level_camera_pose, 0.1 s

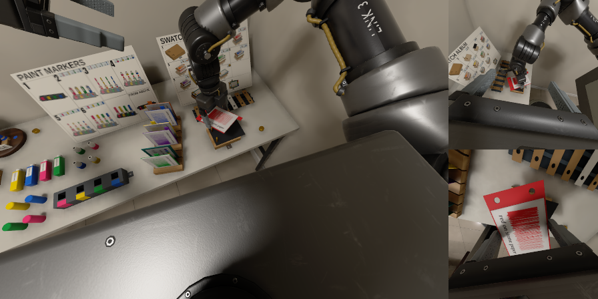R -27 477 371, 14 99 -10, 60 0 80, 99. L -197 140 307, 76 54 36, 42 0 -91, 110. Base. Head -18 65. Camera 1429, 0 90 43, 100 0 0
R493619343514599490560500580099 L451535327576554536542500409110 B500500500 E500500

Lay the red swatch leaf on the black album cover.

R496624344511599496532500595094
